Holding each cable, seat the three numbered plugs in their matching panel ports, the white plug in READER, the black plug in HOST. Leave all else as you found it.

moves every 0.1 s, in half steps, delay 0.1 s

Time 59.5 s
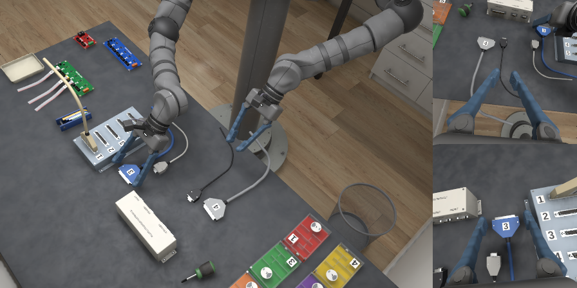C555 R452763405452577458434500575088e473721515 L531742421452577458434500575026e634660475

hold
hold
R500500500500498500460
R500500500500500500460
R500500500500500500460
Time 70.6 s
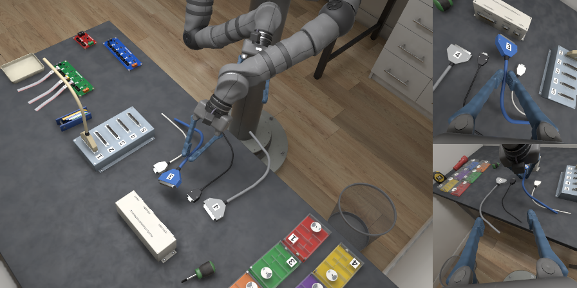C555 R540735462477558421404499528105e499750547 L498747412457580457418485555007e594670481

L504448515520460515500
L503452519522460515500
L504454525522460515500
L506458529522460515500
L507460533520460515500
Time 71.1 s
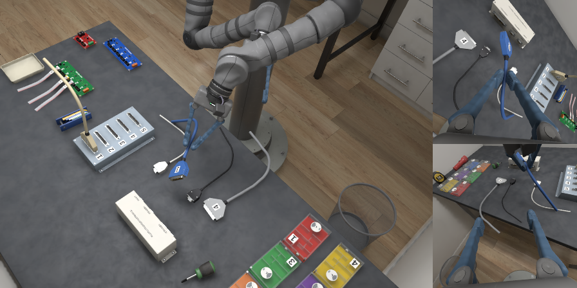C555 R540735462477558421404499528105e500750547 L498736415461581457408469526007e595661480

L507464535520462515500
L506466539520462515500e508448503
L508468542520460515500
L508470544520460515500
L509476546522460515500
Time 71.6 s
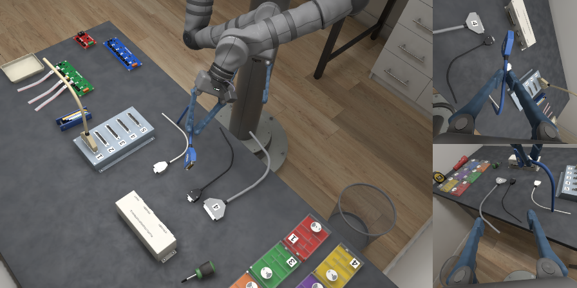C555 R540735462477558421404500528105e499750547 L499728423463583458410457494007e598650480

L509478546522460515500
L509480548522460515500
R498500500498502498500 L507482548522460515500
R490500497493508493500 L507486548522462515500
R479500491486516486500 L507490548522462515500e502462510
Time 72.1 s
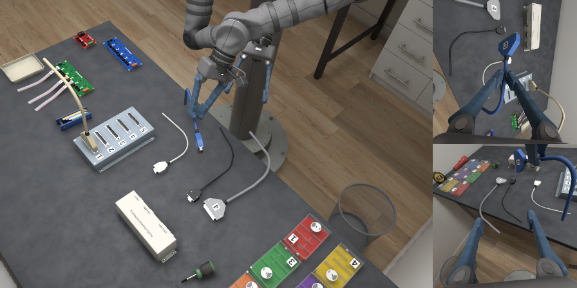C555 R539735462477557421404500528105e499750547 L501724433465585460422450463007e600642481

R470498487481524481500 L507492546520462515500
R462498486477528476500 L507494546520460515500
R460498486474530472500 L507496546522460515500
R458498486472528472500 L508498544522460515500
R458498484470528471500 L508500540520464513500
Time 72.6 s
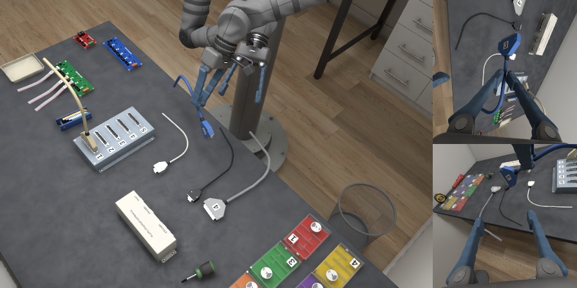C555 R533735459472551418411517542105e495750550 L502722442466586463442450436007e600634484

R458498484470528471500 L507500535518466513500
R460498484470526471500 L505500531517470511500
R460498484470526471500 L504500529515474510500
R460498486470524471500 L504500525513478508500
R464498487472522474500 L503500521509482507500
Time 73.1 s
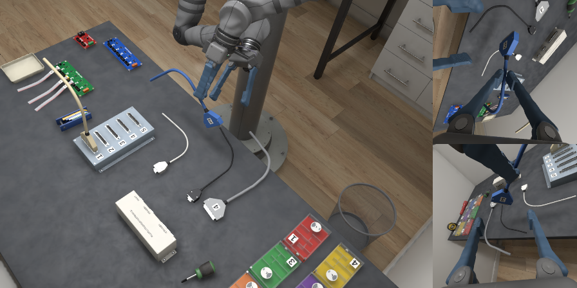C555 R525734456465540415427545551105e489751554 L504722450466588466465455418007e600630485

R469498489475518478500 L502500514507486505500
R475500490482512483500 L501500510505490505500
R485500494489508490500 L501500506504494503500
hold
hold
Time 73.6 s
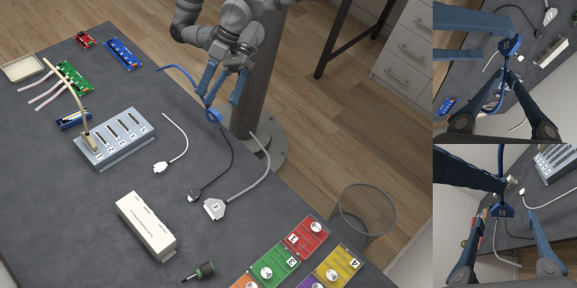C555 R519734453460532414441563551105e487751557 L504722453466588467475458413007e601628486

R500500500498500500500
hold
hold
hold
hold
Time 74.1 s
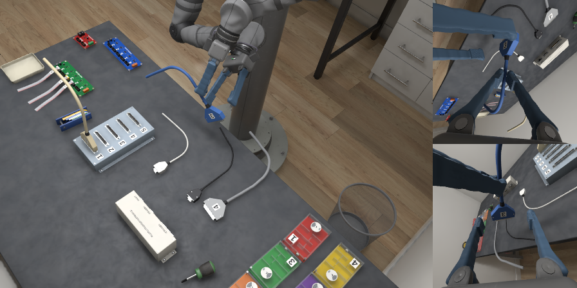C555 R519734453460531414442564550105e487751557 L504722453466588467475458413007e601628486

hold
hold
hold
hold
hold
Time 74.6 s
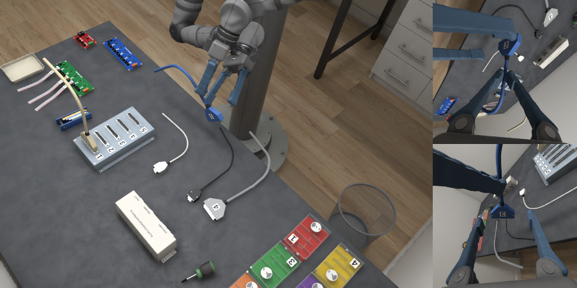C555 R519734453460531414442564550105e486751557 L504722453466588467475458413007e601628486

hold
hold
hold
hold
hold
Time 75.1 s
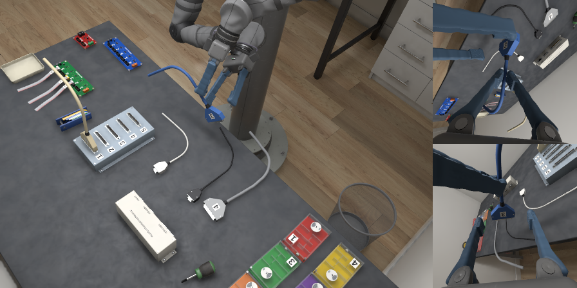C555 R519734453460531414442564550105e486751557 L504722453466588467475458413007e601628486

hold
hold
hold
R496502487499500492500
R492504473496500485500
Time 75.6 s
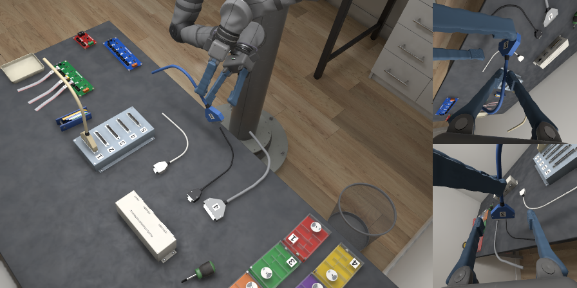C555 R519734453460531414442564550105e486751557 L504722453466588467475458413007e601628486

R488506460495502481500
R486510457494502483500
R484512459
R484514459499500494500
R484514461e477488476
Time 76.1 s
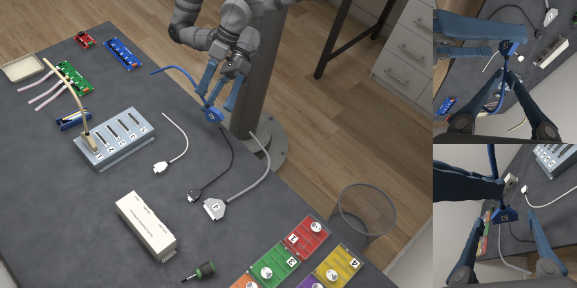C555 R516736446462532413450571549105e485750554 L504722453466588467475458413007e601628486

R485512465e479488479
R489508478
hold
R499502496
R498500498500500500460
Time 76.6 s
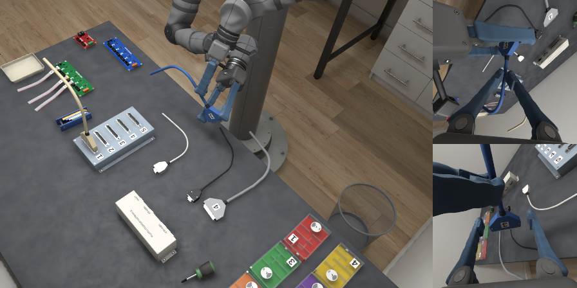C555 R514738440463533413450572549105e483748550 L504722453466588467475458413007e601628486

R500500500500500500460
R500500500500500500460
hold
R500500500500500500460
R500500500500500500460
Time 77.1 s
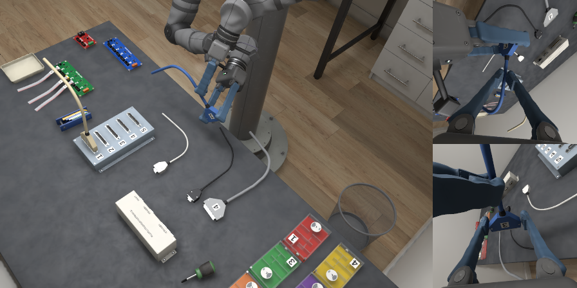C555 R514738440463533413451572549069e482748550 L504722453466588467475458413007e601628486

R500500500500500500490
R500500500500500500490
R500500500500500500490
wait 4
L500500500500500500533
hold
hold
hold
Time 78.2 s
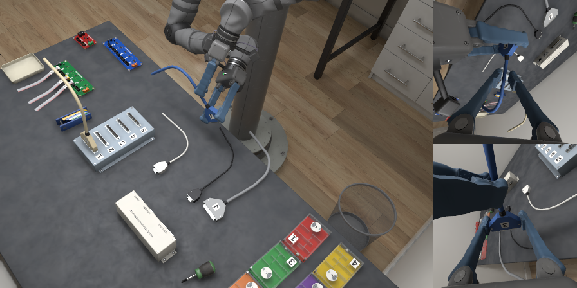C555 R514738440463533413451572549068e482748550 L504722453466588467475458413028e601628486

hold
hold
L503488505
L511466510e513470510
L511442508496502501500e522456513
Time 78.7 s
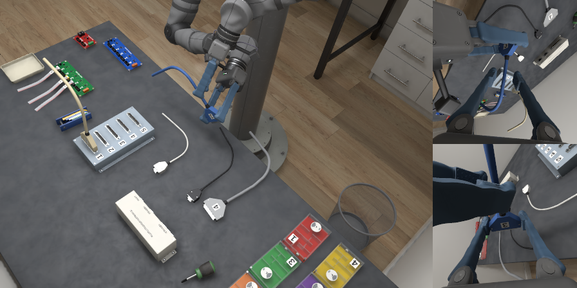C555 R514738440463533413451572549068e482748550 L504721453466588467475458413040e601628486

L505422497491508505500e530456515
R492498497505500505500 L492410483487512508500
R477496493512502514500 L482400471484516512500
R458492486521504523500 L473392462480518513500
R446490480526506530500 L470390457478520515500
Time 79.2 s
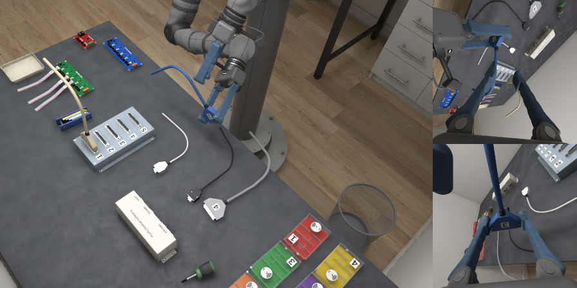C555 R511738439461534415448568551068e482748550 L504704451459584463472450418040e606620488

R439488477532506533500 L463390460477522517500e526488502
R434488478533506535500 L456396467475524517500
R433488478533506537500 L444410480473524516500
R433488478533508537500 L430430498473526518500
R434488478533508537500 L414456518473526520500
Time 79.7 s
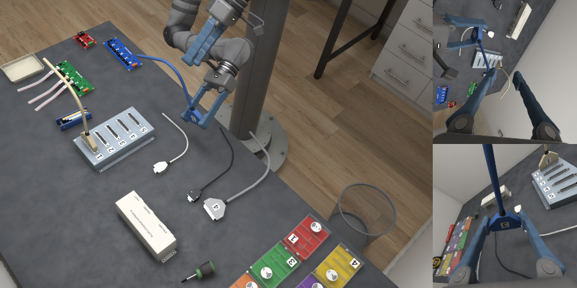C555 R498735434448541425436541566068e482744542 L495683444444572458466434433040e611618489

R434486478533508535500 L402476534473526520500
R434486478531506535500 L398492546473524518500
R438486479530506533500 L402498550473524518500
R446488482526506530500 L414500546477520517500e454532497
R456490485523506524500 L430500538482518513500
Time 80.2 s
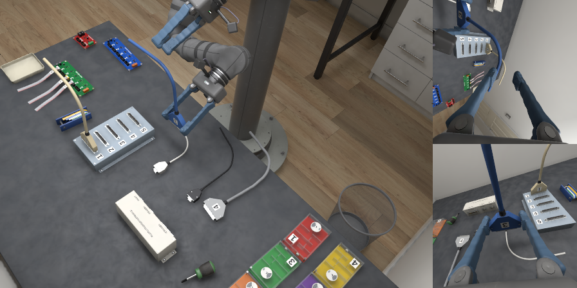C555 R485733430434541437434508575068e482740533 L475679451429555457465419454040e603621488

R469492491516504516500 L450500527486512510500
R482496495 L472500514
hold
hold
hold
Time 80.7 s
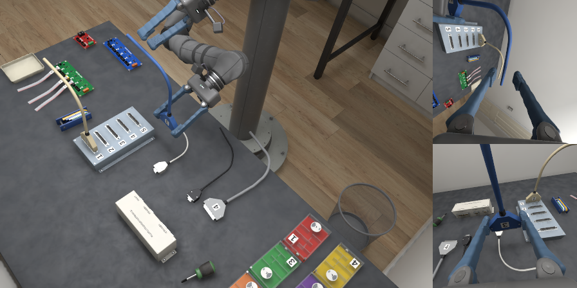C555 R480732428429540442435495576068e481737529 L467679456423548458466414462040e598626488

hold
L489508492
L478518485
L470524481498502498500
L470524481
L480516487
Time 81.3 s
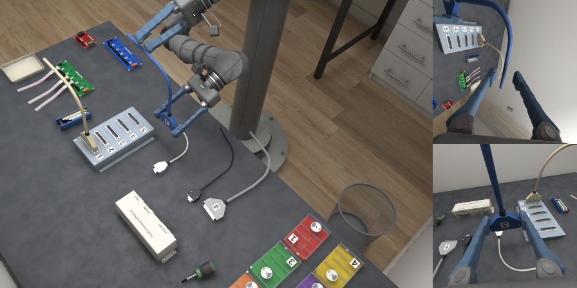C555 R480732428429540442435495576068e481737529 L464681454423548458466414463040e595628488

hold
hold
L500500498500500502460
hold
hold
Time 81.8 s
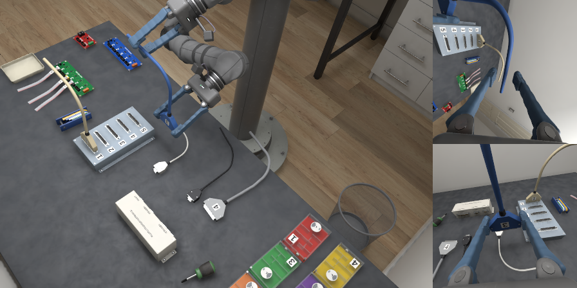C555 R480732428429540442435495576068e481737529 L462683452423548458466414463040e592630488

hold
hold
hold
hold
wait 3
R475508506 L489500504505500505500
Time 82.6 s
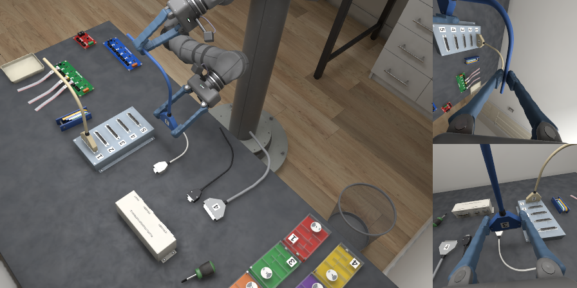C555 R480732428429540442435495576068e481737529 L462683452423548458466413463007e592631488

R446516512498500502500 L479502507510502514500
R414526520 L466502509515502520500
R395530525496500499500e405488553 L460504510516504527500
R389532528e400482558 L458502512518504529500
R384530529496502499500 L458504512520504529500
